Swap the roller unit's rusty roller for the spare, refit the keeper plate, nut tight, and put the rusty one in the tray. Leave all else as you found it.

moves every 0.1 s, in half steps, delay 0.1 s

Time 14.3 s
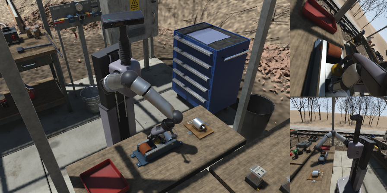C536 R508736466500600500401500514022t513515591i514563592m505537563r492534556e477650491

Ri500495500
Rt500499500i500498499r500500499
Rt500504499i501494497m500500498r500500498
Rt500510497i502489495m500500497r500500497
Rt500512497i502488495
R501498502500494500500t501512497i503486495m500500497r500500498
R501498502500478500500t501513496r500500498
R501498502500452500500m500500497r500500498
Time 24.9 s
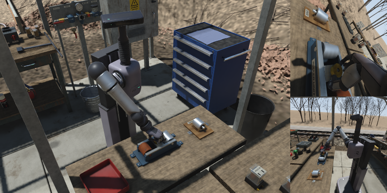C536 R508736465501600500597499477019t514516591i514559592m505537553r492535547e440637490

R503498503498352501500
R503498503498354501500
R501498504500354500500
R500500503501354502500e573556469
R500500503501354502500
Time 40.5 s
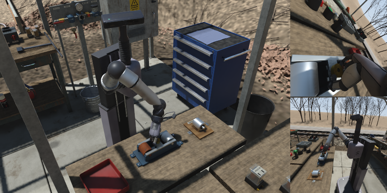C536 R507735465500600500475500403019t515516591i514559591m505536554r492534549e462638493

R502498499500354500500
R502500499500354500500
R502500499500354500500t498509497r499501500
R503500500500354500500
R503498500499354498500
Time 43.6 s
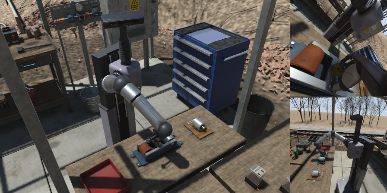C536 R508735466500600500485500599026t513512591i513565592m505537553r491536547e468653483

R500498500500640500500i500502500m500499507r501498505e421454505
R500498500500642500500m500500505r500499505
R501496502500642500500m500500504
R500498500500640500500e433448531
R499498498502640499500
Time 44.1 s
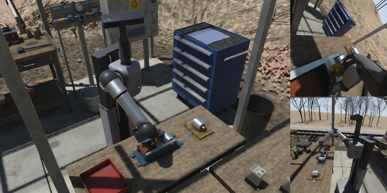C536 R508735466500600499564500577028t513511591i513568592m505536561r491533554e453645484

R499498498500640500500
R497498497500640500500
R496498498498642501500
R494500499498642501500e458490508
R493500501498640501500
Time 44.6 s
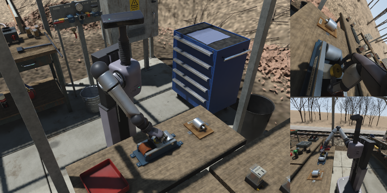C536 R509735465500600500598500482028t513511591i513568592m505536562r491533555e443636490

R493500501498640501500
R493500501500640503500
R496498501498640501500
R497498503498640501500
R497498503498640501500
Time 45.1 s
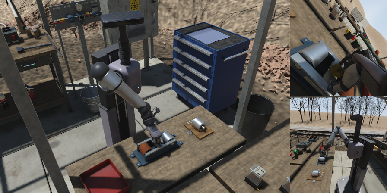C536 R508735465500600501543501410028t513511591i513568592m505536562r491533555e444637490

R495500504498642501500
R497500505498642501500
R499500508498640501500
R500500510500640503500t499500500
R500500510501632502500t500500499
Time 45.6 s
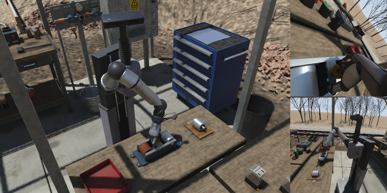C536 R507735465500600500451500413028t513511591i513568592m505536562r491533555e463639493

R502500509501598502500
hold
R501498504500524500500
hold
hold
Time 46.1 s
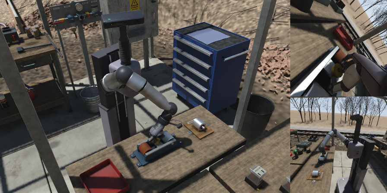C536 R507735466500600500414500450028t513511590i513568592m505536562r491533555e471644491

hold
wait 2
Rt500505500i500495500
hold
Ri501495500
Rt501500500i501495499
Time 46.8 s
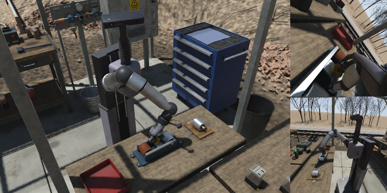C536 R507735466500600500413500450023t513515590i513564592m505536562r491533555e471644491

Rt500497500i501495500
Ri501495500
Rt500501500i500498499
Rt500506499i500496498m500500498r500501498
Rt500507499i500495498m500500497r500500497
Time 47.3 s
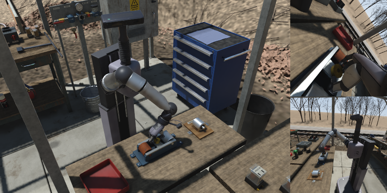C536 R507735466500600500413500450022t513513591i514559591m505536562r491533555e471644491

Rt500504499i500496498
R498498501500476500500t501505499i501494498m500500497r500500498
R500498500500434500500t501505499i501493498m500500497r500500498
R499498498500394500500r500500498e457462514
R499498498500370500500m500500497r500500498
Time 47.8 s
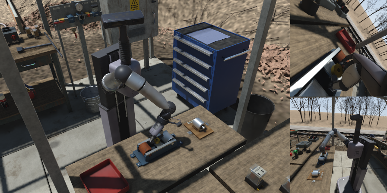C536 R507735466500600501424500435019t514516591i514559591m505536557r491534551e470643492

R499498498500360500500t499506498i501492497r500501498
R499498498500356500500t499507498m500500497r500501498
R500498500500354500500t499508497i502491497
R500498500500352500500t499509497m500501498r500501498
R502500499500352500500
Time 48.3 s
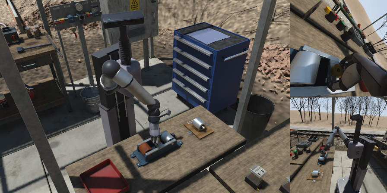C536 R508735465500600500507500400019t515516591i514559592m505536554r491535548e456637492

R503500500500352500500m500501499r500501499
R503500500499354498500
R503500500499354498500
R503500500499354498500
R503498500497354500500
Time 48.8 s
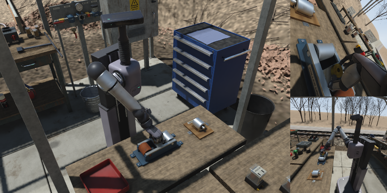C536 R508735465500600500587500451019t515516591i515559592m505537553r491536547e439637490

R503498500498354501500
R501498502498354501500e555528476
R501500502500352503500
R501500502500352503500
R501500502501354502500e569556464
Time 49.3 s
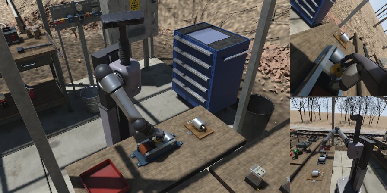C536 R508735466501600499589500546019t515516591i515559592m505537553r491536547e448639488

R500500503500354500500
R500500503500354500500
R500500503500354500500
R500500503501354502500e583544504
R500500503500354503500
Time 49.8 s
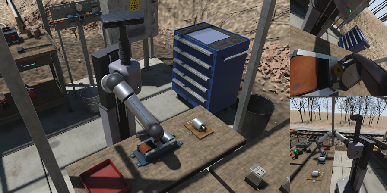C536 R508735466501600500510500599019t514517591i515559592m505537553r491536547e461649483

R500496503501378502500
R500490503501420502500
R500488503
hold
hold
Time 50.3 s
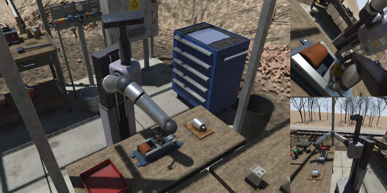C536 R508734466500600501449499586019t514517591i515560592m505537553r491536547e472654485

hold
R501496502
hold
hold
R499486506499514498500
R496474511499530498500
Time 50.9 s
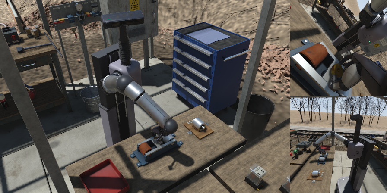C536 R508734466500600501448499586019t514517591i515560592m505537553r491536547e472653485

R484470528500552500500
R471474550500568500500
R460484568500580500500e421434517
R453490579500586500500e413432527
R453500582500588500500e413438529
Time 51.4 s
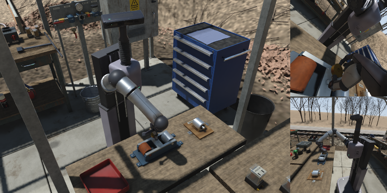C536 R504730473501600500484500599019t514517591i515560592m505537553r491536547e463646486

R455508578501590502500e413448529
R463524566501590502500e424464521
R470540552501590502500e435480512
R481560536500588500500e448500496
R488574523500588500500e455518480
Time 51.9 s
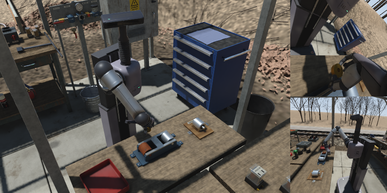C536 R496734486500600500544500590019t514517591i515560592m505537553r491536547e447636491

R493580511500584500500e459532466
R497578505500576500500
R498566501500558500500
R498548501498538501500
R498534501
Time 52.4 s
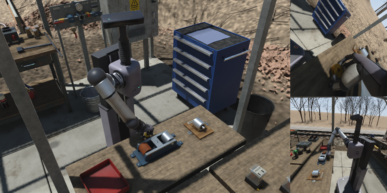C536 R495747488501600500581499559019t514517591i515560592m505537553r491536547e439642485

R501526502
R501516502500502500500
hold
hold
hold
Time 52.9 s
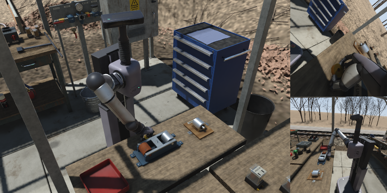C536 R495752488500600500585500552019t514517591i515560592m505537553r491536547e438646482

R501502502t500505498i501492497
Rt500502499i500497499
R501500502t500499500i500501500
R501494502t500497500i500502500
R501476502497500500500t499496500i500503500
R500450503496500498500t499495500i500504500
R500414503489500493500t499495500i499507500m500499504r500499504
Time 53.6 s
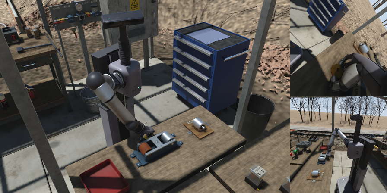C536 R495751488500600500585500552024t513514591i515563592m505537553r491536547e438646482

R502388499484500490500t499497500i498505500m500498506r500498505
R514386479476500486500t500499500m500499506r500498506e466428582
R529400453473500486500m500500505r500499505
R549434424473500486500m500501504
R561466404475500485500
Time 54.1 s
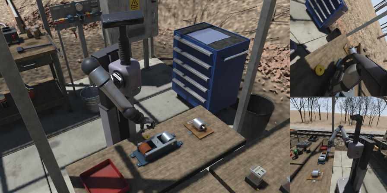C536 R497732483508599487585500552029t513510591i513568592m505536560r491533554e432633495

R560494402479500486500
R551514414480500488500m500500501
R537530441
R523542465
R511548486
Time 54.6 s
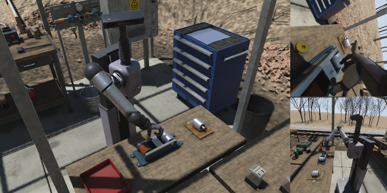C536 R508732467516595474585500552030t513510591i513568592m505536562r491534555e435637490

R503546495
R500532500
R501518502
hold
hold
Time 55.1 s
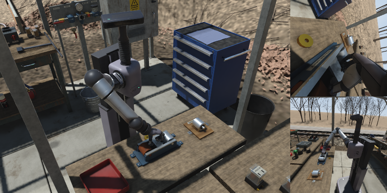C536 R509738465516595473585500552029t513510591i513568592m505536561r491534555e436643484

hold
Rt501504500i501496500
Rt501506500i501495500
Ri501495500
Ri500495500
Rt499498500i500495500
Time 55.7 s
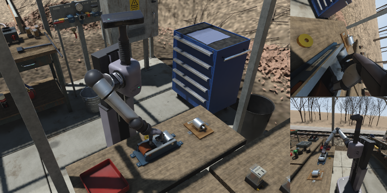C536 R509739465516595473585500552022t513515591i514563592m505536561r491534555e436643484

Ri501495500
Rt500501499i501497499
Rt501508498i501492496m500500499r500500499
Rt501514497i502488494m500500498r500500497
Rt501514496i502487494m500500498
R500500503t501515496i502485494m500500497
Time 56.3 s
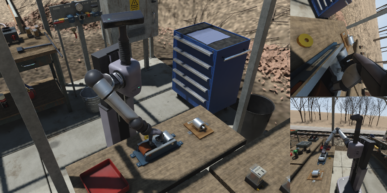C536 R509739465516595473585500552020t513515591i514559591m505537560r491534554e436644484

R500490503i503485494r500500498
R500476503m500500497r500500498
R501454502t501513496i502486494r500500498
R507436499t501514495i502485493m500500498r500501498e507458538
R540438486t501515495i502484493m500500498r500501498e540466530
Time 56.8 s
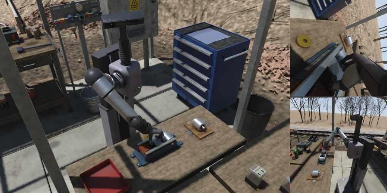C536 R509735465516595473585500552019t514516591i514559592m505537555r491534550e436642485

R580450468r500501498e575484513
R617466454m500501498e606508497
R638482447e622528488
R645490444r500501499e628544489
R642500446499498498500e628558489
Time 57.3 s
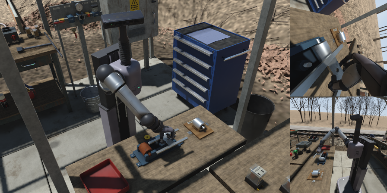C536 R526728457515595473585501552020t514516592i514559592m505538553r491535548e450639488

R624530456
R599564466
R562598481
R531612490
R509598498
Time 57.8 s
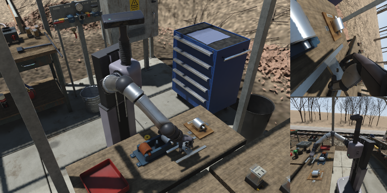C536 R547738449516595474585500553020t514516592i514559592m505538553r491536547e471654484

R500572500
R498546501
R500530503t499515494
hold
R498506504
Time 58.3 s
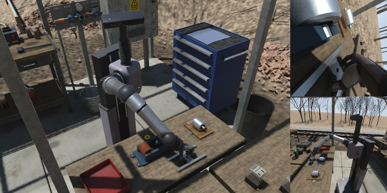C536 R548752449516595473585500553020t514516592i514559592m505538553r491536547e473664480

hold
hold
R498502501t500511496i502488495
Rt500504499i501496499
Rt500499500i500501500
R500496503t500497500i500502500
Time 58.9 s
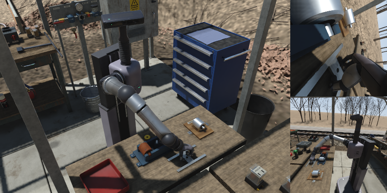C536 R548752449517595473585500553020t513516592i514560592m505538553r491536547e473665480

R500474503t500496500i500503500
R500446503t498496500i499504500
R500408503t499492502i498511501m500499504r500499504e494436528
R494380505497500500500t500495501i499509501m500500505
R474372509i500505501m500500506r500499505
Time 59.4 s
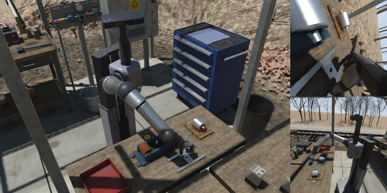C536 R547744449516595473585500553032t512509593i513568593m505537555r491535549e473661481

R445382511496500501500i500501500m500500505r500499504
R406418514m500500504r500499504
R379452519m500500503
R363480521498500501500
R357492524498502501500
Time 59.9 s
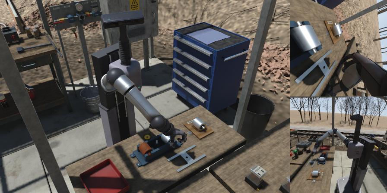C536 R533726451516594471585502552034t513507593i512571593m505537562r491534555e461644487

R355498525e381464519
R355498525498500501500
R358500525498500501500
R367500523
R394502519
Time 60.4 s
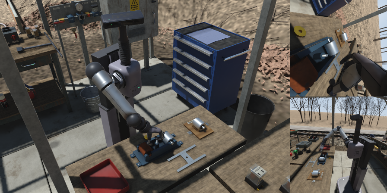C536 R505725454516594469585502552034t513507593i512571593m505537562r491534555e437637490

R426500514
R458500508500500503500
hold
R494500502
hold
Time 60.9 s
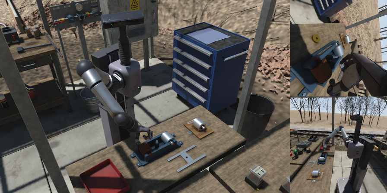C536 R492725457516594469585503552034t513507593i512571593m505537562r491534555e425636494

hold
Ri500501501m500500501
Rt501497505i501505507m500500510
Rt501491510i503511511m499511529
Rt500486510i506514509m499537540
Rt502486506i505511504m500549531
Rt500492502i505505501m501540514
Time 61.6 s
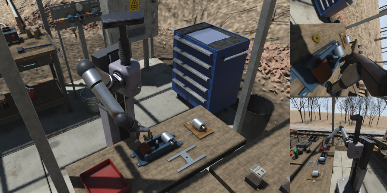C536 R492726456515594469585503552055t513498602i515584604m504547592r491534555e426635494

Rt499496499m501522501
hold
hold
Ri500502499
hold
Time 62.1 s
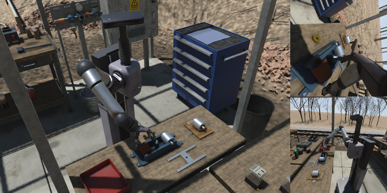C536 R492726456515594469585503552081t513489603i520587605m505589605r491534555e426635494

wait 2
R500518503t500509502i500497500m500495500
R500540503i500497500
R501558504t500508501m500495500
R501566502i501501499m500495500
R501562502i501503498m500495500
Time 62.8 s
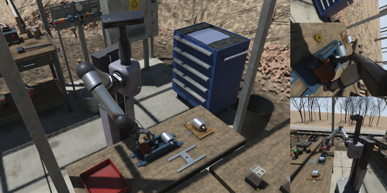C536 R492730457515594469585503552072t513497605i519580607m505585605r491534555e425638491

R501556502i500503498
R500538503t500504500i500506498
Rt500511501i500502499m500496500r500500499
Rt500499500i500503498m501500500r500500501
Ri500503498
